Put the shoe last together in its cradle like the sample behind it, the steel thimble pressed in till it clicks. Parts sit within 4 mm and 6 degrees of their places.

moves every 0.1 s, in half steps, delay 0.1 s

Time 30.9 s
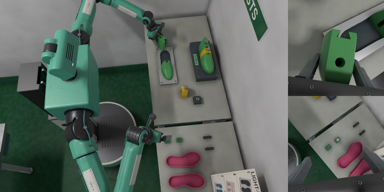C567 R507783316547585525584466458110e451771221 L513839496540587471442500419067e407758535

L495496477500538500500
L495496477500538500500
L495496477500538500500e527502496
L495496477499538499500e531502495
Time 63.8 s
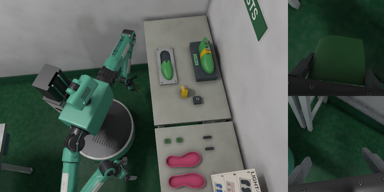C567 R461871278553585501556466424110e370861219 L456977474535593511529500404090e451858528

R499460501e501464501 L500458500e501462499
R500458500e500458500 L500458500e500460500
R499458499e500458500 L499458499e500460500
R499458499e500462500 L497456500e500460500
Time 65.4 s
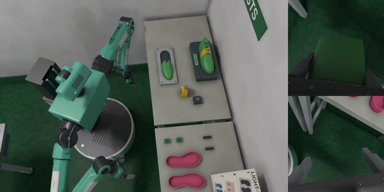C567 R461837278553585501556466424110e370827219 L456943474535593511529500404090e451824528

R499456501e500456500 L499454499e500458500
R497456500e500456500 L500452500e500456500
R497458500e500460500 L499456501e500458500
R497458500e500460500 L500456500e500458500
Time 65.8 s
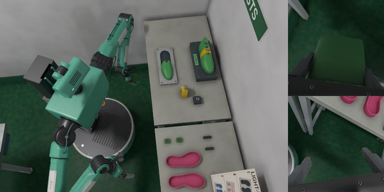C567 R461828278553585501556466424110e370818219 L456934474535593511529500404090e451815528

R499458501e500460500 L499456499e500458500
R499456499e500456500 L497452500e500456500
R499458499e500460500 L499456501e500458500
R497460500e500460500 L499460501e500462500
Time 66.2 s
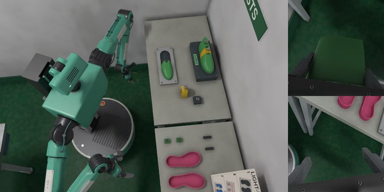C567 R461819278553585501556466424110e370809219 L456925474535593511529500404090e451806528

R499466501e499464501 L499464499e500468500
R497472500e494464500 L499470499e499472499
R497478500e496474501 L500478500e499478499
R497486500e499486501 L499484501e499488499
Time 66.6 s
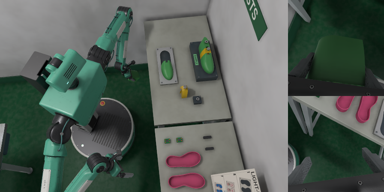C567 R461813278553585501556466424110e370801219 L456919474535593511529500404090e450799528

hold
hold
hold
hold
R497496500 L499494499
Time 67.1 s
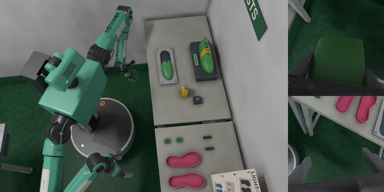C567 R461812278553585501556466424110e369800219 L456918474535593511529500404090e450798528

R497492500e500494500 L499490499e500492500
R497484500e500486500 L499482499e500486500
R497476500e500478500 L500476500e500478500
R497470500e500472500 L499468501e500470500
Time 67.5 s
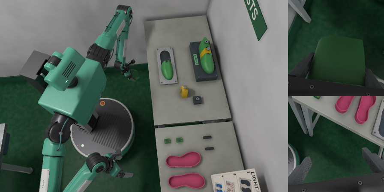C567 R461810278553585501556466424110e369798219 L456915474535593511529500404090e450796528

R500462500e500464500 L499460501e500462500
R500456500e500456500 L497454500e500458500
R497450500e503454500 L499448499e503452500
R497444500e506456500 L499442499e506448500
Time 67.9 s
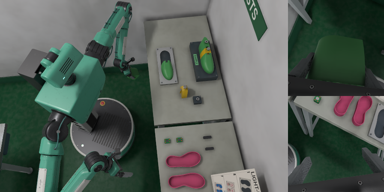C567 R462801278553585501556466424110e369791219 L456907474535593511529500404090e450788528

R497444500e507456499 L500442500e504446501
R497458500e503462500 L499456501e500458500
R497462500e500464500 L497462500e500464500
R497460500e501462501 L497458500e500460500
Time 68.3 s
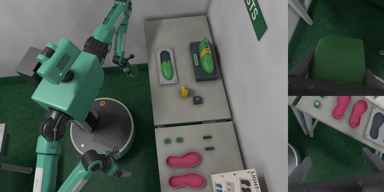C567 R461792278553585501556466424110e370781219 L456897474535593511529500404090e451778528

R499460499e500460500 L499456501e500460500
R497462500e501464501 L500458500e501462499
R497458500e503462500 L499456499e501460499
R497460500e500462500 L499460499e500462500
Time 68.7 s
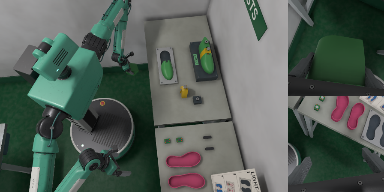C567 R461783278553585501556466424110e370773219 L456889474535593511529500404090e451770528

R499462499e500462500 L497462500e500462500
R497460500e500462500 L499460501e500462500
R497462500e500464500 L499460501e500462500
R497462500e501464501 L497460500e500462500
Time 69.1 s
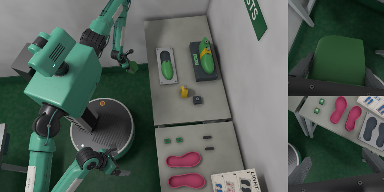C567 R461775278553585501556466424110e370765219 L456881474535593511529500404090e451762528

R499456501e503460500 L499454499e500458500
R497456500e501458501 L500452500e500456500
R497458500e500458500 L499456501e500458500
R497458500e500460500 L497458500e500460500
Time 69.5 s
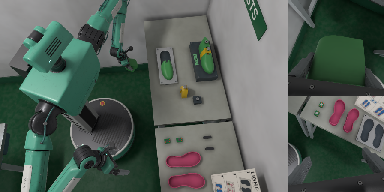C567 R461766278553585501556466424110e370757219 L456872474535593511529500404090e451753528

R497456500e503458500 L497454500e501458499
R497460500e500462500 L497456500e501460499
R499462499e500462500 L497460500e500462500
R497460500e500462500 L499460499e500462500
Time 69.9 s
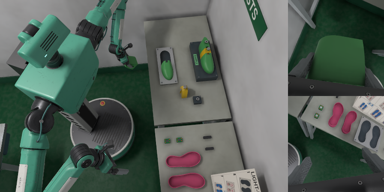C567 R461758278553585501556466424110e370748219 L456864474535593511529500404090e451745528

R497456500e503460500 L500456500e500458500
R497458500e500460500 L500456500e500458500
R497458500e500460500 L497456500e500458500
R497458500e500460500 L497456500e500458500
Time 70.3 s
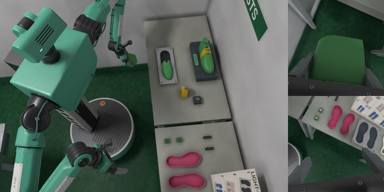C567 R461749278553585501556466424110e370740219 L456855474535593511529500404090e451736528

R497456500e503458500 L497452500e501456499
R497456500e500460500 L499454501e500458500
R497458500e500460500 L500456500e500458500
R497458500e500458500 L499458499e500460500
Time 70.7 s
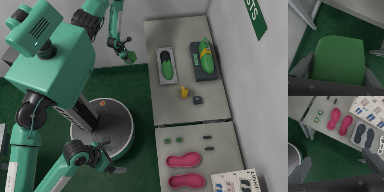C567 R461740278553585501556466424110e370731219 L456846474535593511529500404090e451727528

R497458500e500458500 L497456500e500460500
R497460500e500462500 L497458500e500460500
R497460500e500462500 L497456500e500460500
R497462500e500462500 L497460500e500462500
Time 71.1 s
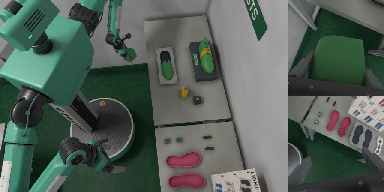C567 R461732278553585501556466424110e370722219 L456838474535593511529500404090e451719528

R497466500e497464500 L497466500e500466500
R497474500e496466501 L497472500e499474499
R497482500e496478501 L500480500e497484500
Re501490501 L497488500
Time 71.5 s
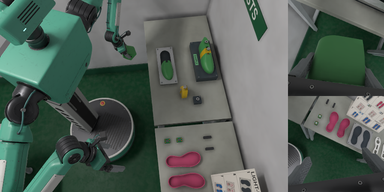C567 R462726278553585501556466424110e369714219 L456832474535593511529500404090e450712528

hold
hold
L501496499
L520498500498500507500
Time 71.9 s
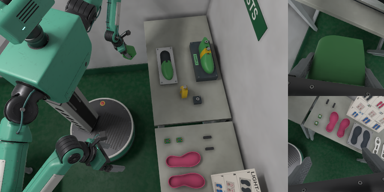C567 R462725279553585501556466424110e369713219 L456831474535593511529500404090e450711528

L542500501497502514500
L566500503494506523500
L583500503491508528500
L586500503490508532500
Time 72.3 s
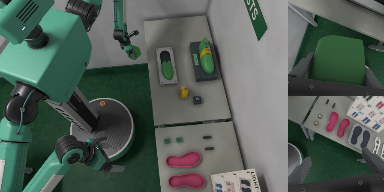C567 R461725278553585501556466424110e369713219 L466832474522597507527501404090e453707527

L582500501491508534500
L578500503492508532500
L576500501492508532500
L576500501491508534500
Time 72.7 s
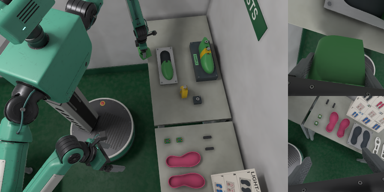C567 R462725279553585501556466424110e369713219 L484833475498600501521501402090e456706526

L575500500492508535500
L575502500492508535500
L578504500492508535500
L583506503494508534500
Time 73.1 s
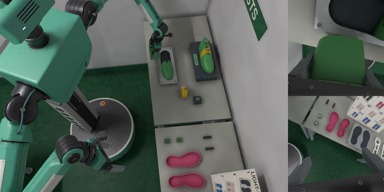C567 R462725279553585501556466424110e369713219 L501834476472596495516500401090e459719522

L583508503495508532500
R496498499 L568512501497508525500
L545514501500506517500
L520510500
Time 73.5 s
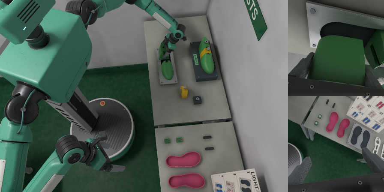C567 R462725279553585501556466424110e369713219 L517837476452588493511498401090e469738509

L503502503501500501500
hold
L497496503500500500500
hold
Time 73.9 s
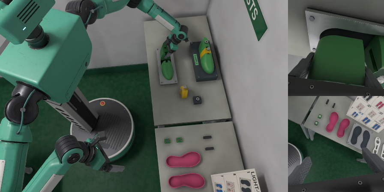C567 R461725279553585501556466424110e369712219 L518838476450587494511499401090e471741505

L499498499
L500506500501502501500
L501516499
L501520499
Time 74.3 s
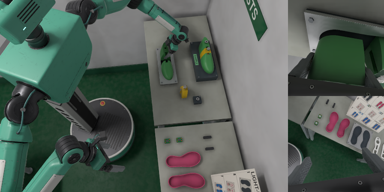C567 R462725278553585501556466424110e369713219 L519840476449586495510499400090e472742505

L501520499500500500500
L500516500
L497514500
L497506500
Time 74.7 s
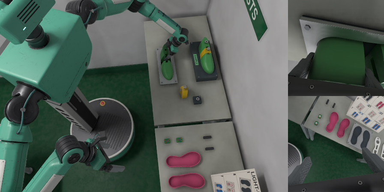C567 R462725279553585501556466424110e369713219 L519844476449586495509499400090e473745501

hold
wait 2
L499494501
L499490501
L497484500
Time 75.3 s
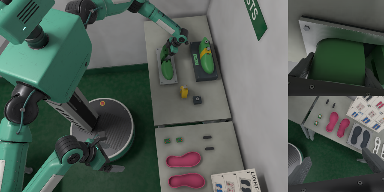C567 R461725278553585501556466424110e369713219 L519845476449586495509500400090e473746501

L497482500
L499486499
hold
hold
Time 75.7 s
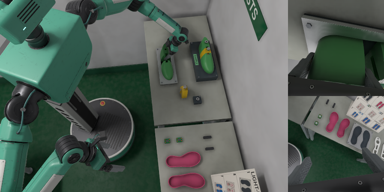C567 R461725279553585501556466424110e369713219 L519842477449586495510500400090e472745502

hold
L497490500
L497486500
L497496500
